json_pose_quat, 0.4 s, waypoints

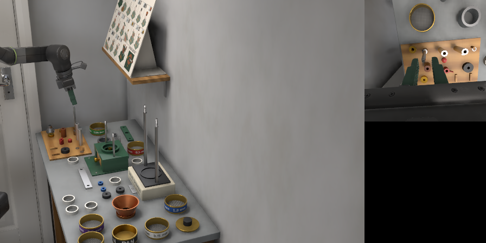R 534 -269 176, 12 -17 -98, -83 -56 0, 24. Base. Camera -1303 -1129 989, 89 18 -42, 21 -98 2
{"arm": {"position": [0.534, -0.269, 0.176], "rotation": [0.049, 0.878, -0.467, 0.092], "gripper": 0.024}, "base": [0.000, 0.000, 0.000]}

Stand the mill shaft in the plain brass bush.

{"arm": {"position": [0.538, -0.267, 0.094], "gripper": 0.021}}
